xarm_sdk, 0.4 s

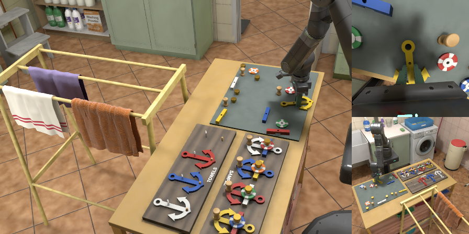R 389 -264 21, 0 0 -100, 40 -92 0, 17. Base. Camera 199 1127 1109, 39 -67 -64, -90 -41 -12
arm.set_servo_cartesian([388.8, -263.9, 20.8, -180.0, 0.0, 23.3])
arm.set_gripper_position(130)
base.move(0.0, 0.0, 0.0)

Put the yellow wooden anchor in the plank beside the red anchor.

arm.set_servo_cartesian([387.9, -264.2, 30.0, -180.1, -0.1, 23.3])
arm.set_gripper_position(73)
base.move(-0.1, 0.1, 0.0)
